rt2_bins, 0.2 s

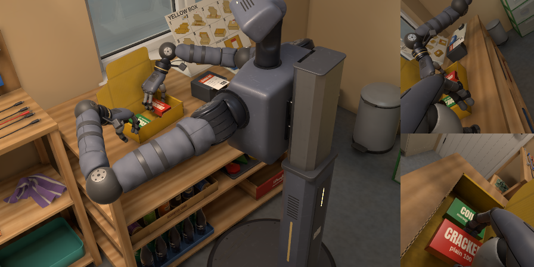R 590 -18 61, 0 0 -100, 5 100 0, 47, tips 15 15 124, 23 77 125, 7 78 125, -10 43 56, -22 42 51. L 443 242 142, 2 -16 -99, -9 98 -17, 30, tips 14 -24 125, 24 -69 125, 7 -69 126, -10 -40 66, -21 -40 60. Base. Camera -571 940 1064, 55 -57 -62, -75 -66 -6

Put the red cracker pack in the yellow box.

0 128 128 111 128 128 128 169 128 128 128 128 128 128 128 128 128 128 128 128 128 128 128 128 128 128 128 128 128 175 128 128 128 128 128 128 128 128 128 128 128 128 128 128 128 128 128 128
